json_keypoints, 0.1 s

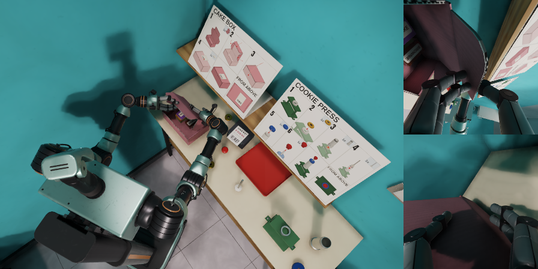R 701 -48 936, 46 74 -49, 35 -66 -67, 70, tips 0 -44 146, 12 43 146, -12 43 147. L 610 29 1065, 46 -87 -16, 18 -9 98, 2, tips 0 9 143, 12 -14 146, -12 -6 143. Base. Camera 13 -380 2238, 39 17 -91, 43 -90 2
{"right": {"points": [645.8, -136.9, 995.4, 685.5, -18.7, 966.2, 716.7, -78.0, 906.4], "thumb": [0.0, -43.8, 145.9], "index": [11.5, 43.4, 146.5], "middle": [-11.5, 43.0, 146.5]}, "left": {"points": [555.4, 133.6, 1084.6, 612.0, 27.6, 1075.5, 608.0, 29.6, 1054.2], "thumb": [0.0, 8.9, 143.2], "index": [11.5, -14.3, 145.6], "middle": [-11.5, -5.6, 143.1]}, "base": [0.0, 0.0, 0.000]}

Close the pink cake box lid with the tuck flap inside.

{"right": {"points": [645.7, -136.6, 994.7, 685.2, -18.2, 965.4, 716.7, -78.1, 905.4], "thumb": [0.0, -44.0, 146.0], "index": [11.5, 43.9, 146.2], "middle": [-11.5, 43.2, 146.5]}, "left": {"points": [550.4, 136.3, 1070.0, 607.2, 30.2, 1070.6, 605.5, 31.0, 1050.7], "thumb": [0.0, -7.1, 134.3], "index": [11.5, 3.7, 138.2], "middle": [-11.5, 1.7, 139.4]}, "base": [0.0, -0.2, 0.000]}
